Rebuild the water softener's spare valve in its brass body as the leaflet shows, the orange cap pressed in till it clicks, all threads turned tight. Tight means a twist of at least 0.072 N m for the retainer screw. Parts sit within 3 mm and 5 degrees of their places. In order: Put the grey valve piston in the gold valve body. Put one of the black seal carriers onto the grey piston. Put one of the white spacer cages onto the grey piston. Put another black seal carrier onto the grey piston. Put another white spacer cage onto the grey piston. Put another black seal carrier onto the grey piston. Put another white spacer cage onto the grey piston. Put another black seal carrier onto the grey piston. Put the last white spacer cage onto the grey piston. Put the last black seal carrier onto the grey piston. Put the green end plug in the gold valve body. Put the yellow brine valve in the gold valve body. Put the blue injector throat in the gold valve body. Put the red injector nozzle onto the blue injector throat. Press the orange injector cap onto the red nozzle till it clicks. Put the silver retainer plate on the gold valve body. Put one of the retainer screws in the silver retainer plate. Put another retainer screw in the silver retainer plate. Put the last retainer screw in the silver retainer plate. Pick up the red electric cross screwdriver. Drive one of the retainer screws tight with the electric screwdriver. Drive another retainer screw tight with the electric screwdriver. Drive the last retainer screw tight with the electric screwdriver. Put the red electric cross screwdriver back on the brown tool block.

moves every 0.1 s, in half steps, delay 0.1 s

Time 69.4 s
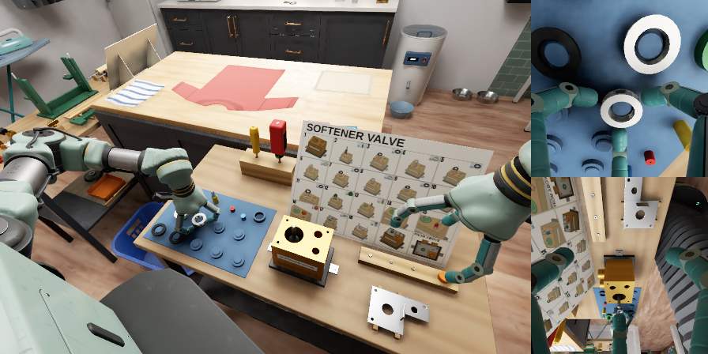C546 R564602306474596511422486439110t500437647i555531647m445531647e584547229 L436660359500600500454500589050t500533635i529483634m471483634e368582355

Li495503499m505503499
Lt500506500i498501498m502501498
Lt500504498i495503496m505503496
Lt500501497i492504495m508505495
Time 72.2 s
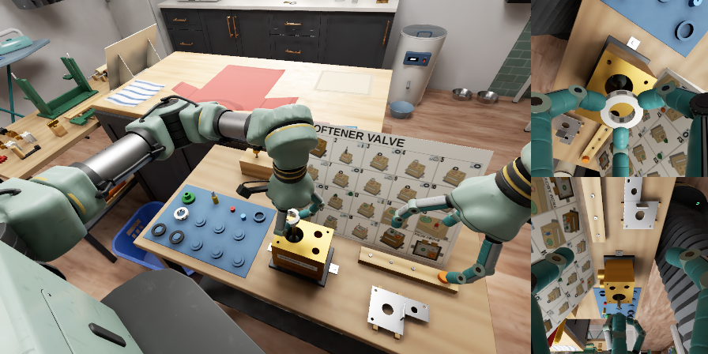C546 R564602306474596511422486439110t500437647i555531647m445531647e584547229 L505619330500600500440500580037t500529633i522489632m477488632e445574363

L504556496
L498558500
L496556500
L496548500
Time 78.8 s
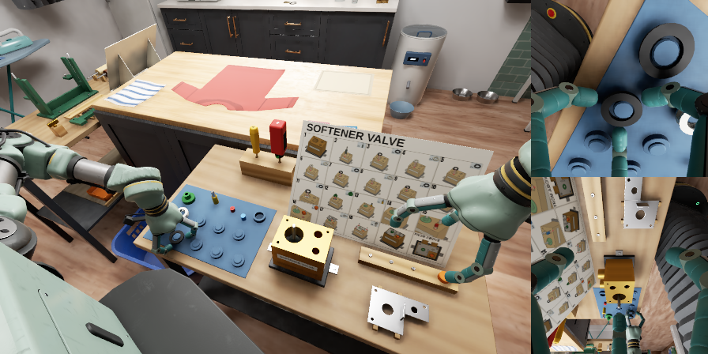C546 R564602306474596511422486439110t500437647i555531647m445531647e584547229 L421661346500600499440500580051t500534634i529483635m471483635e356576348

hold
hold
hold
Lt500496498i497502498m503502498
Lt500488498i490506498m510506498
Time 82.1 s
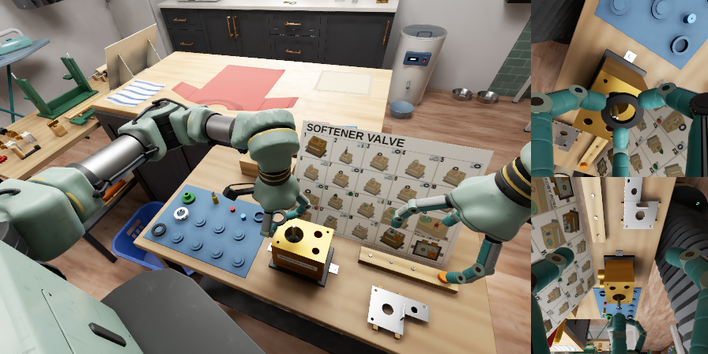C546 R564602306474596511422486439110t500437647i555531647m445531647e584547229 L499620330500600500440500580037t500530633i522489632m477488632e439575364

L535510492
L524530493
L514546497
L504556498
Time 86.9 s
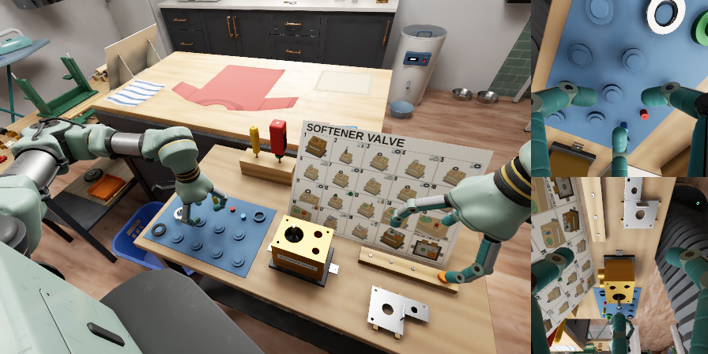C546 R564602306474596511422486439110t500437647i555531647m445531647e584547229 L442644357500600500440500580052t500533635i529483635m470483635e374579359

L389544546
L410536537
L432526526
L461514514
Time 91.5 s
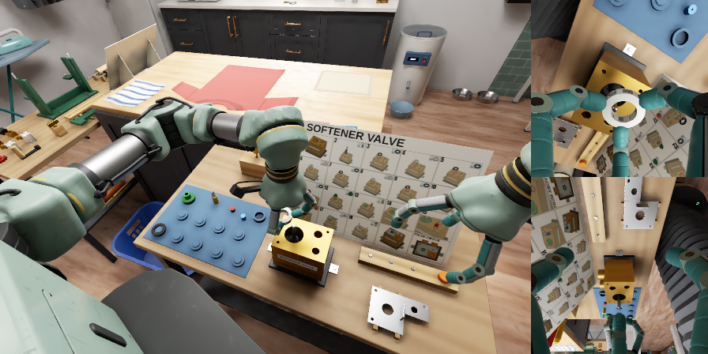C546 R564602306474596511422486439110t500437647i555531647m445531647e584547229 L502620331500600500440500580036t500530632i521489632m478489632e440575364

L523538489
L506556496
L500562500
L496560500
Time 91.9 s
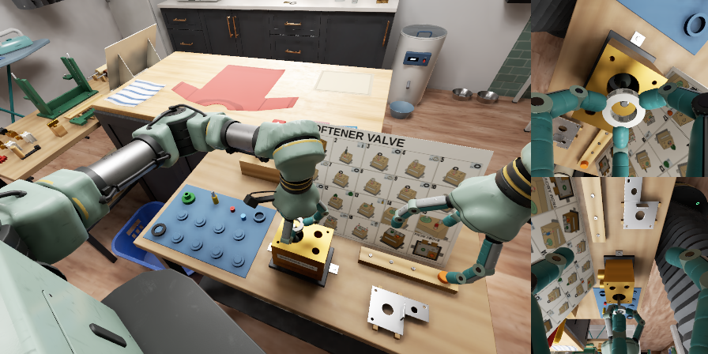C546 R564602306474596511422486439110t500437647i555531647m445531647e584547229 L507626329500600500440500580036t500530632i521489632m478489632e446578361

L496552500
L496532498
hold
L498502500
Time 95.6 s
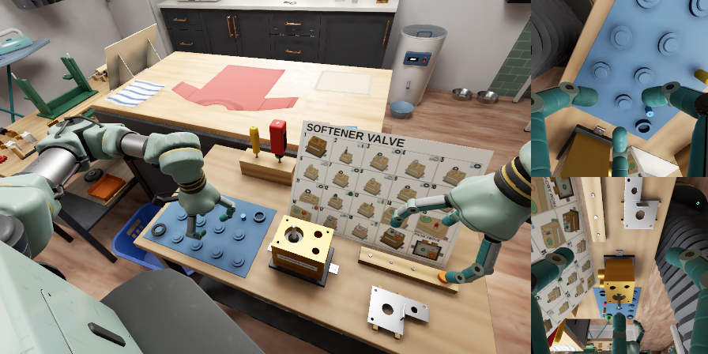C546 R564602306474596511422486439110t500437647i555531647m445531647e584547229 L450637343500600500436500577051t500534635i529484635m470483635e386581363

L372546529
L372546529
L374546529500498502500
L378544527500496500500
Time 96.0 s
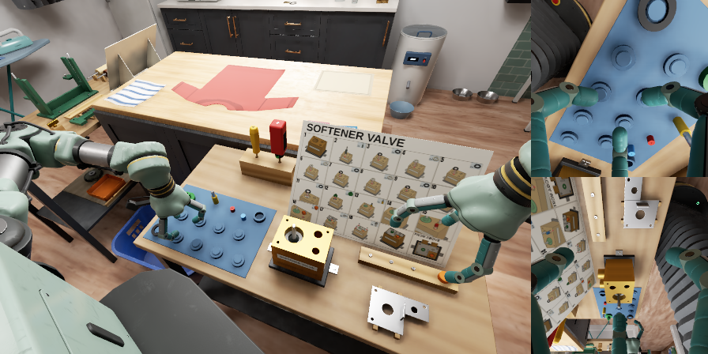C546 R564602306474596511422486439110t500437647i555531647m445531647e584547229 L428646348500600500435500576051t500534635i529484635m470483635e361576352

L384540523
L405532521
L429522514502498500500
L459512508
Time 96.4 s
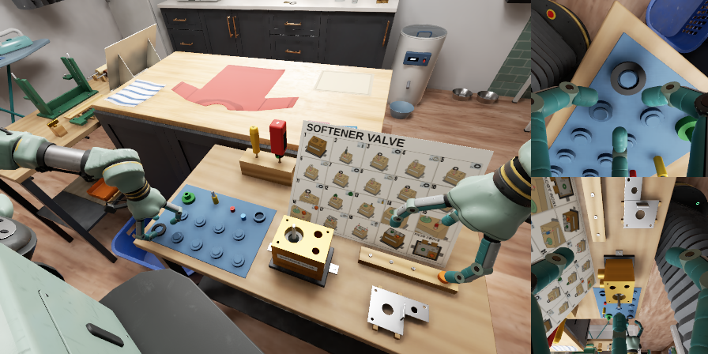C546 R564602306474596511422486439110t500437647i555531647m445531647e584547229 L410653352500600500433501574051t500534635i529484635m470483635e347565342

hold
hold
hold
hold
hold
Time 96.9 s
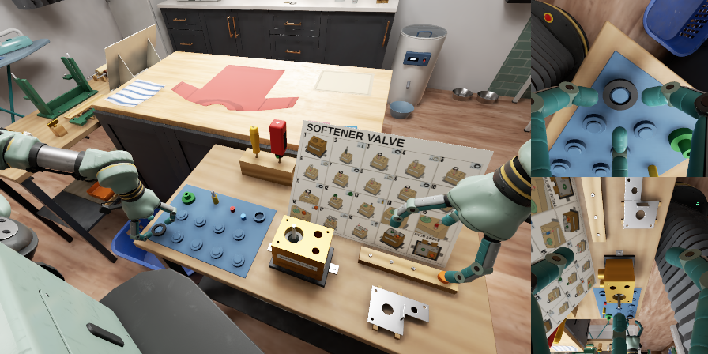C546 R564602306474596510422486439110t500437647i555531647m445531647e584547229 L406654353500600500433500574051t500534635i529484635m470483635e345562340

L502498496
L502498494
hold
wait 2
L498512498
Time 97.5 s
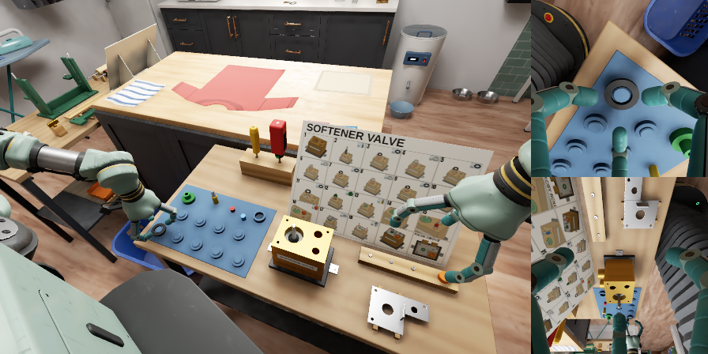C546 R564602306474596511422486439110t500437647i555531647m445531647e584547229 L406654353500600500433500574051t500534635i529484635m470483635e345562340

L496526498
L494538498
L496536500500500500500
L498524500
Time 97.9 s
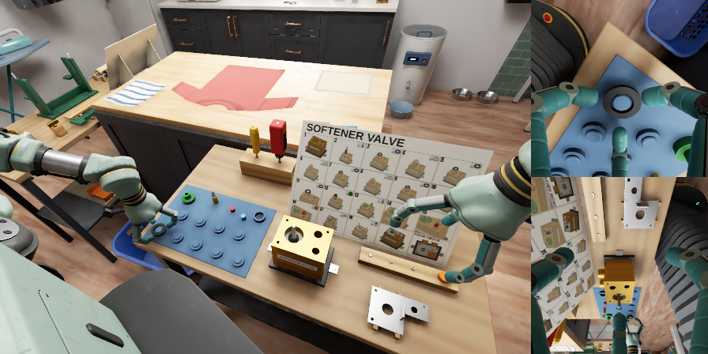C546 R564602306474596511422486439110t500437647i555531647m445531647e584547229 L406659353500600500433500574051t500534635i529484635m470483635e346564341

L500512498
hold
hold
hold
Lt500495498i496502498m504502498
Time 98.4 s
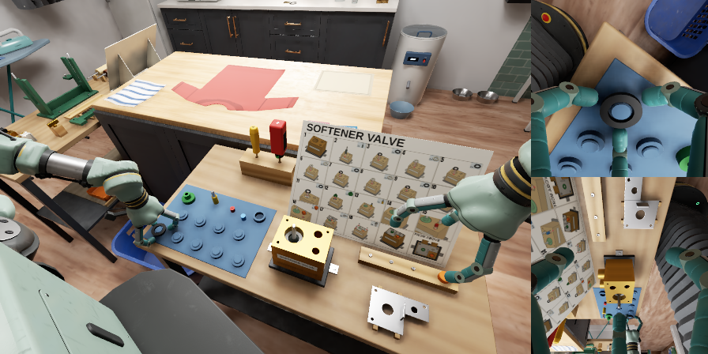C546 R564602306474596511422486439110t500437647i555531647m445531647e584547229 L406661353500600500433500574051t500534635i529484635m470483635e347565341

Lt500488498i490505498m511506498
Li490505498
Li495503499m505503499
Lt500505500i498502498m502501498
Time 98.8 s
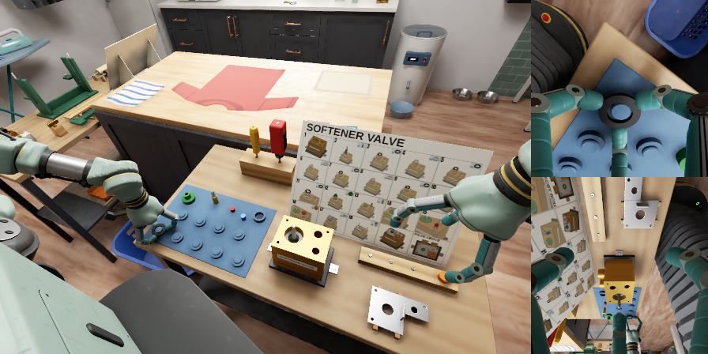C546 R564602306474596511422486439110t500437647i555531647m445531647e584547229 L406661353500600500433500574038t500526634i523486634m476486634e347565341

Lt500503498i495504496m505503496
Lt500500498i492505495m508505495
Lt500496498i494503497m506504497
L500494498t500494496i495503498
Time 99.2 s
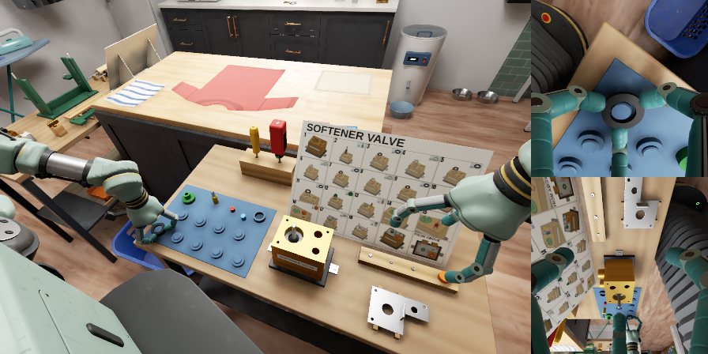C546 R564602306474596511422486439110t500437647i555531647m445531647e584547229 L406661353500600500433500574036t500530634i521488631m479488631e347565341

L504474496
L512454495
L533438490t500496498i496504498m504504498
L555436483500502500500i496505498
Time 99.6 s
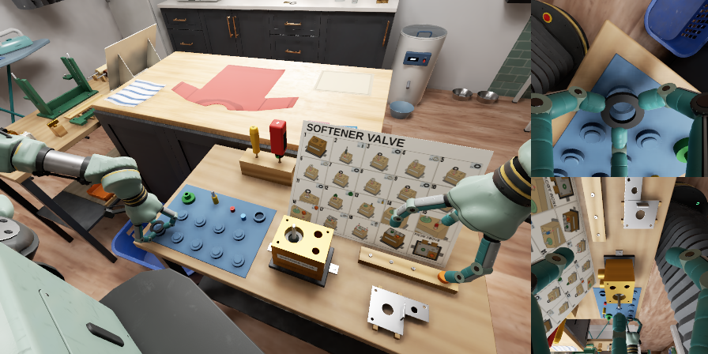C546 R564602306474596510422486439110t500437647i555531647m445531647e584547229 L407657353500600500433500574036t500529632i521487632m479488632e346564341

L587442477
L610448470500504500500i497505498m503505498
L628450467
L632452465500504500500e618574573
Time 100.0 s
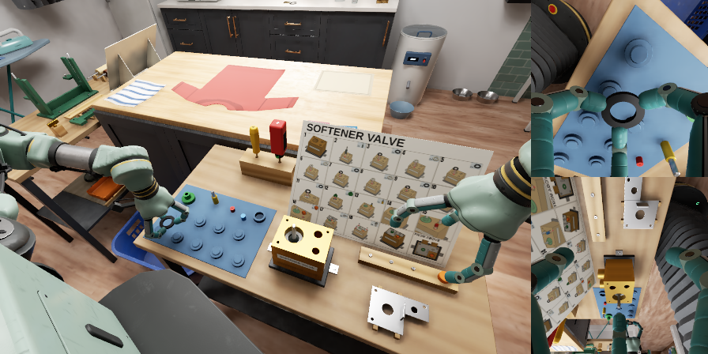C546 R564602306474596511422486439110t500437647i555531647m445531647e584547229 L421648349500600500434500575036t500530632i521489632m479488632e351569345

L634450466e636562574
L632452465e648546571
L632450465500502500500i497504498m502505498
L630452465500504500500
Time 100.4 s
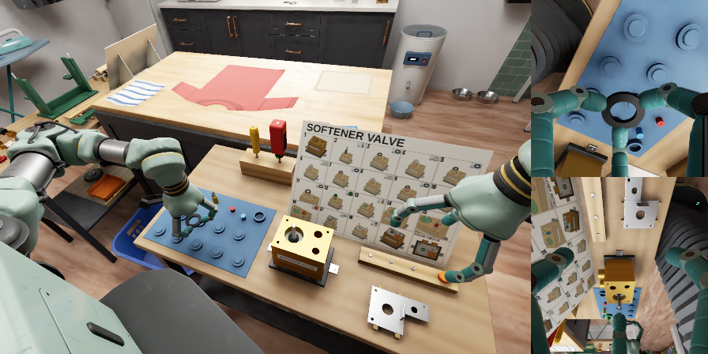C546 R564602306474596510422486439110t500437647i555531647m445531647e584547229 L444640344500600500435500576036t500530632i521489632m479488632e372580358

L630452465
L630452463500504500500
L630452463500504500500
L632452465i499504499
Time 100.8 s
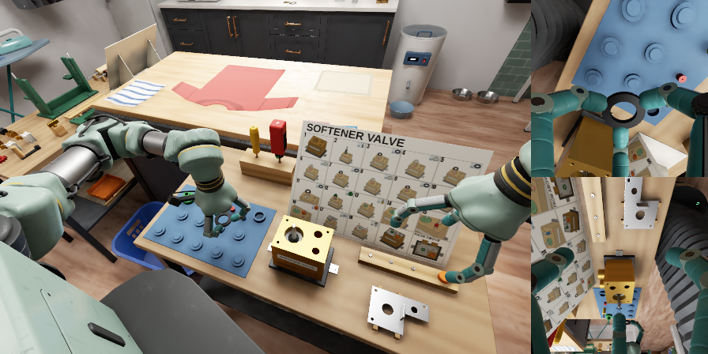C546 R564602306474596510422486439110t500437647i555531647m445531647e584547229 L466632339500600500437500577036t500530632i520490631m478489632e399583366

L632452465500504500500
L630452465
L626452467500504498500
L618456469
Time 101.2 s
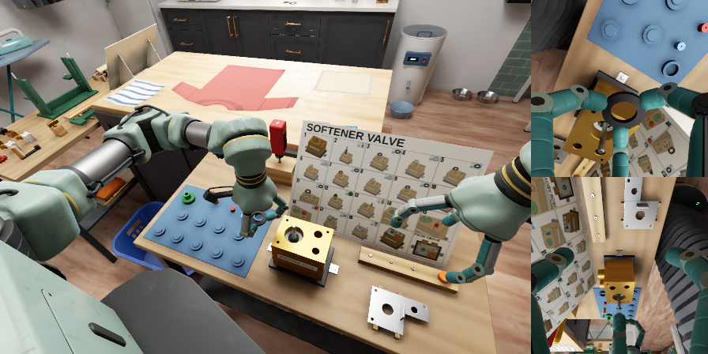C546 R564602306474596511422486439110t500437647i555531647m445531647e584547229 L489625333499600500438500579036t500531632i521490632m478489632e426580366

L596470473
L571490480500502498500
L543518488
L522542495
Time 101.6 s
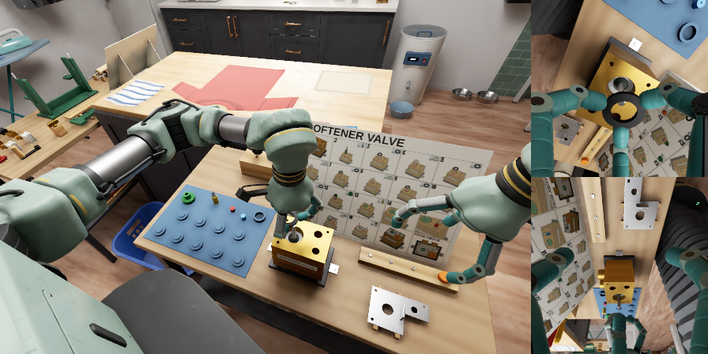C546 R565602306474596511422486439110t500437647i555531647m445531647e584547229 L505621329500600500439500579037t500531632i522490632m478489632e444576363

L506558498
L498562498
L498556500e494526496
L496550500
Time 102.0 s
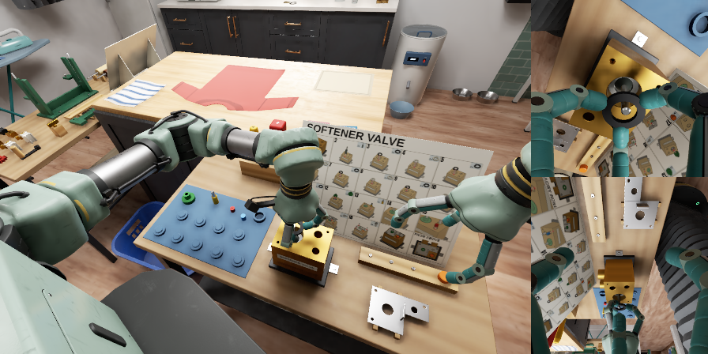C546 R564602306474596511422486439110t500437647i555531647m445531647e584547229 L507630329500600500439500580037t500531632i522490632m478489632e446581361

L498534500
L496516498500500500500
hold
hold
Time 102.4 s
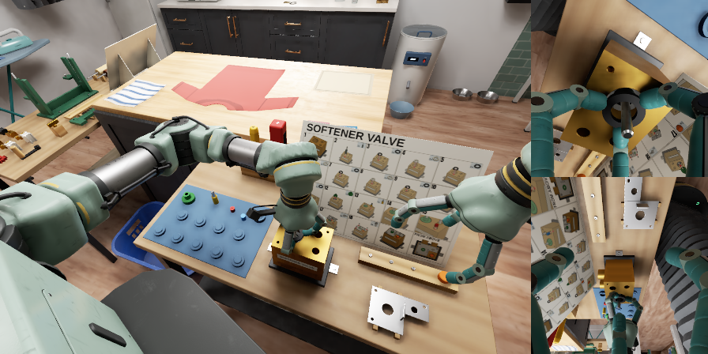C546 R564602306474596511422486439110t500437647i555531647m445531647e584547229 L507636329500600500439500580037t500531632i522490632m478489632e445584360

L498498500
hold
Lt500497499i499502499m501502499
L498496500t500501500i499500500m501500500
Lt500501501i501499500m499499500
Lt500502504i503499500m497499500
Lt500504506i504498500m496498500
Lt500506507
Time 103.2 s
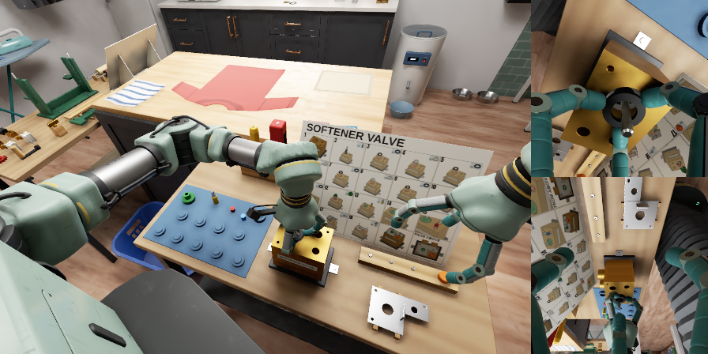C546 R564602306474596511422486439110t500437647i555531647m445531647e584547229 L507635329500600500439500580040t500532633i523488632m477488632e445584360

L496488498t500505504
L496470500t500508504
L494446502t500507502
L492422506t500499498i504498502m497498502
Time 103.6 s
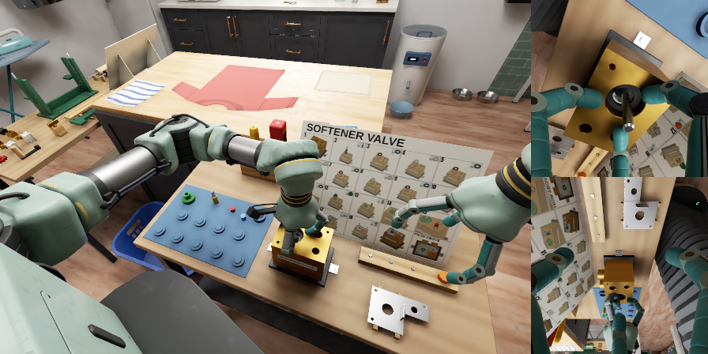C546 R564602306474596511422486439110t500437647i555531647m445531647e584547229 L507634328500600500440500580047t500536639i526487632m474487632e445582361

L484424507t500495496i504497503m497497503
L475444511t500495496i503497502
L463472518m498498501
L450492529
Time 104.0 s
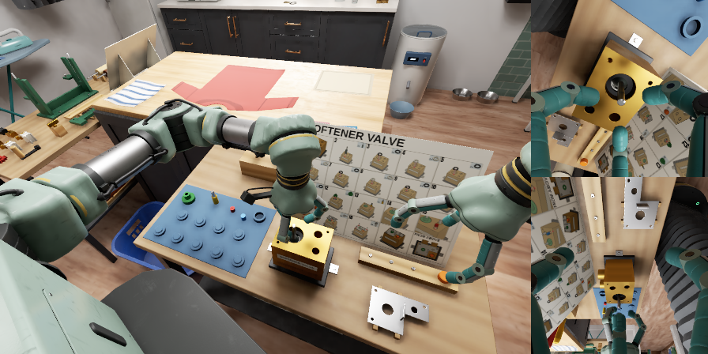C546 R564602306474596511422486439110t500437647i555531647m445531647e584547229 L505622330500600500439500580050t500534636i529485635m472484634e444575363

L429506544i500499500
L409516557
L392524566
L386530572
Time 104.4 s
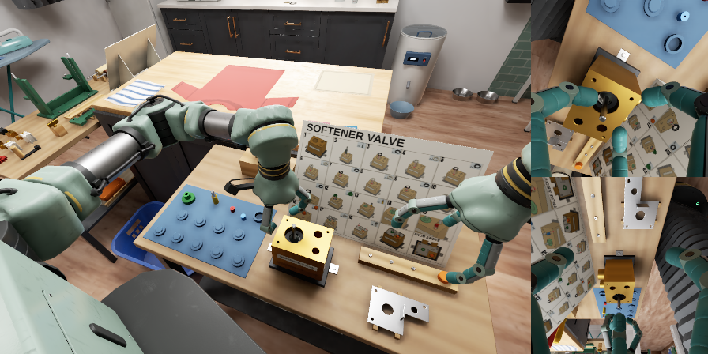C546 R565602306474596511422486439110t500437647i555531647m445531647e584547229 L495622336500600500439500580051t500534635i529483635m470483635e432574366

L384532572
L386534572
L386534572
L386534572
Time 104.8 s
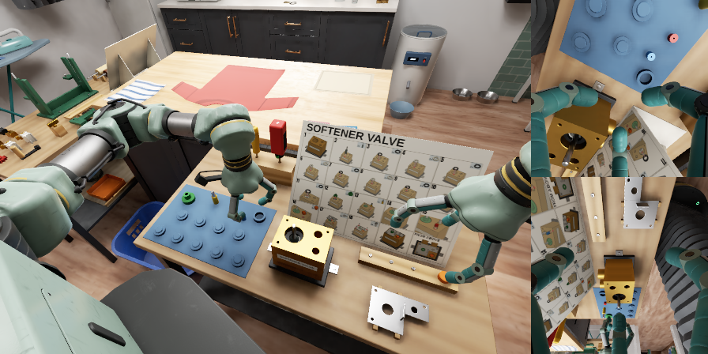C546 R564602306474596511422486439110t500437647i555531647m445531647e584547229 L476628348501600500439501580051t500534635i529483635m470483635e409576368

L386534572
L386534572
L386534570
L386534570
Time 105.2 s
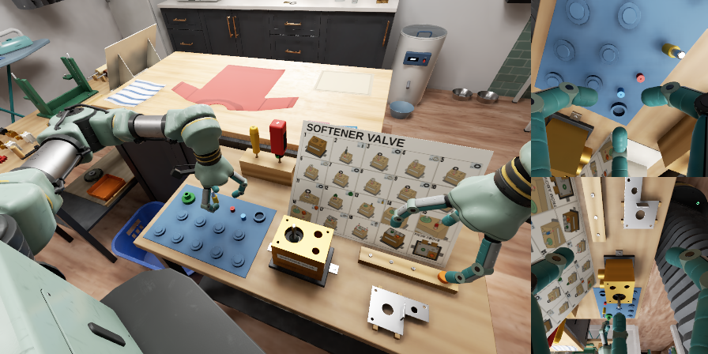C546 R564602306474596511422486439110t500437647i555531647m445531647e584547229 L457634361500600500440501580051t500534635i529483635m470483635e386576364

L388534570
L388534570
L396530564
L411524555
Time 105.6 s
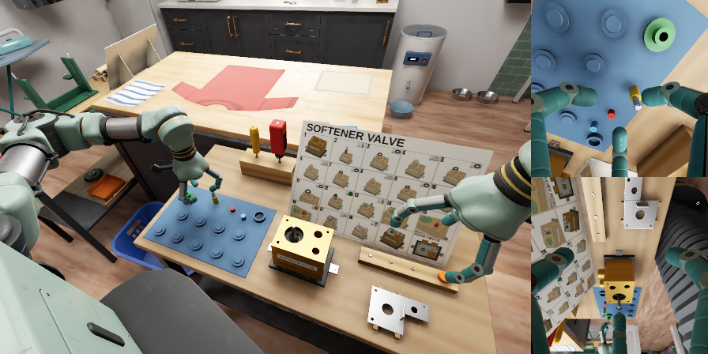C546 R564602306474596511422486439110t500437647i555531647m445531647e584547229 L438640373500600499440501580051t500534635i529483635m470483635e369574357

L431520542
L452520529
L469526516
L484536507
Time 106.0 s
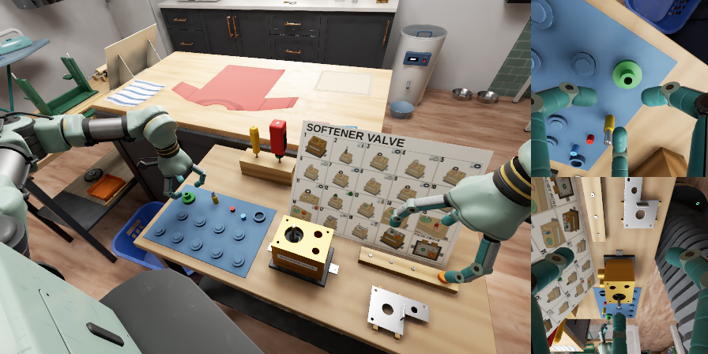C546 R564602306474596511422486439110t500437647i555531647m445531647e584547229 L425645382501600500439501580051t500534635i529483635m470483635e361572353

L492534502
L498524498
hold
hold
